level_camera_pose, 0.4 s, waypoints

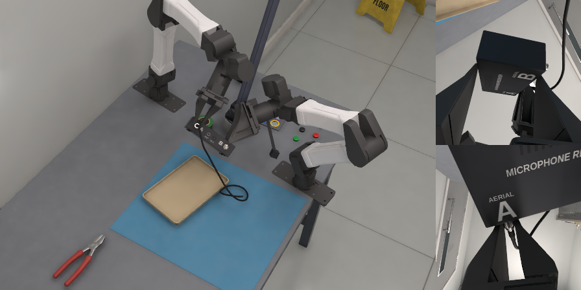R 9 1178 1158, -40 54 -74, 91 33 -25, 14. L 107 1249 1168, -92 21 -33, 8 -72 -69, 74. Camera 1395, 4 74 68, 100 -6 0
R502794540460554426591533475014 L527812542408521467508428431074

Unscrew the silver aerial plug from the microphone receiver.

R501794540531560426595485528004 L527812542408522467508428431069
